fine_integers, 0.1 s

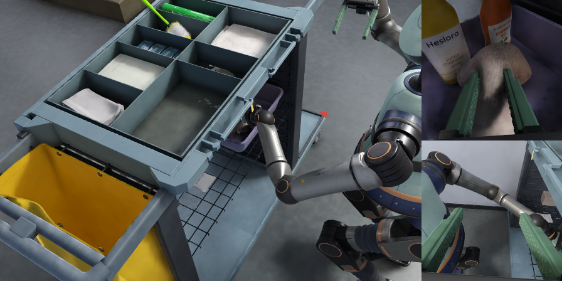R 289 -126 1116, -4 93 -37, 100 2 -5, 80. L 643 -5 754, 76 -46 -46, -53 -85 -1, 32. Camera 5 993 1904, 42 -52 -74, -85 -52 -11
28909,-12560,111609,-14803,-14647,-9443,8000,64332,-495,75423,23792,-6849,14452,3240

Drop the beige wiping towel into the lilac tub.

28905,-12563,111608,-14805,-14650,-9444,8000,64336,-495,75442,23844,-6754,14487,7240
